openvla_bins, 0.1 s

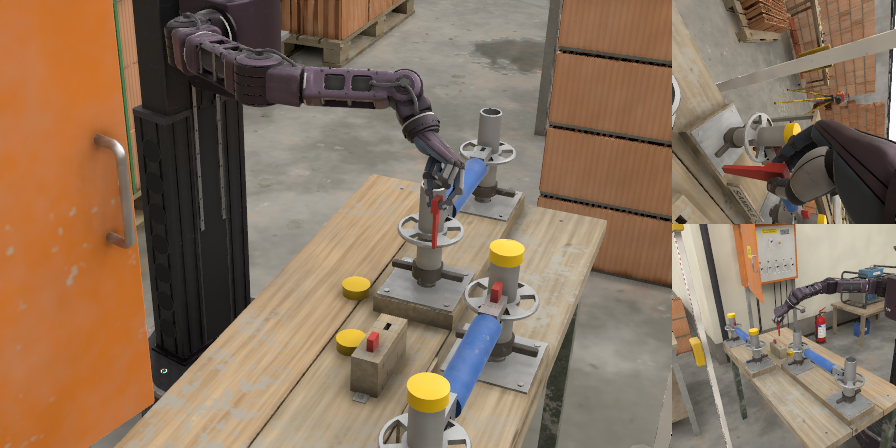R 173 -38 1605, -22 98 -2, 92 20 -34, 9, tips 13 28 105, 20 49 105, 5 49 106, -9 35 47, -18 35 43. Base. Camera 1744, 1 -88 -48

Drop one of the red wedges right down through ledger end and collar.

133 112 134 128 127 129 0 128 128 128 128 128 128 128 128 128 128 128 128 128 128 128 128 128 128
